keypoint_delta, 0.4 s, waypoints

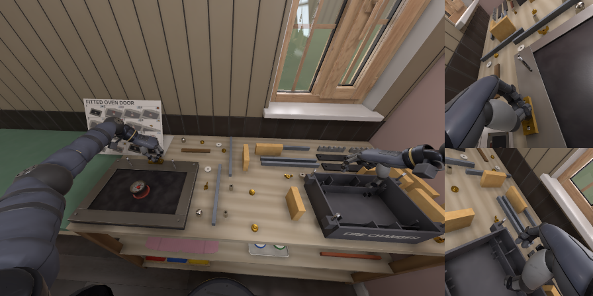R 462 413 312, 0 100 0, -45 0 89, 63, tips 15 8 124, 23 86 126, 6 86 125, -10 40 66, -21 39 60. L -339 535 519, 1 100 1, -99 2 -14, 0, tips 30 -44 120, 22 -55 123, 6 -58 123, -10 -43 56, -22 -42 51. Base. Head 8 42. Camera 599, 0 67 74, 100 0 0

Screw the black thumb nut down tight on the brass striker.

R500500500502500496498500504t500500500m500500500r500500500l500500500 L500500500466501496533500505t486524505i502483502m501486502r500503505l500501505 B500500500
